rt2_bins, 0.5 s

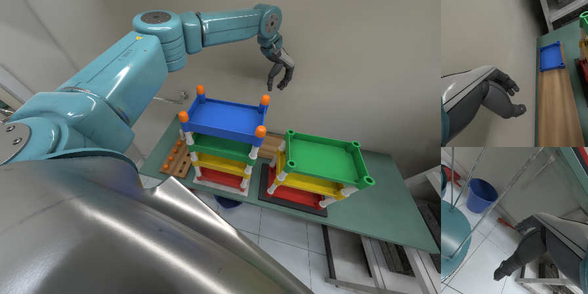R 129 -223 600, 4 -4 -100, 92 38 2, 96, tips 15 -12 123, 21 106 124, 4 106 125. L 639 202 1146, -7 0 -100, -86 50 6, 34, tips 15 -23 124, 21 -71 126, 4 -71 125. Base. Head 38 53. Camera 95 45 1459, 47 37 -80, 62 -79 0

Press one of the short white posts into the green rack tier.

0 128 128 128 128 128 128 0 128 128 128 128 128 128 128 128 128 103 197 80 103 109 82 165 128 128 128 128 128 128 128 128 128 128 128 128 128 128
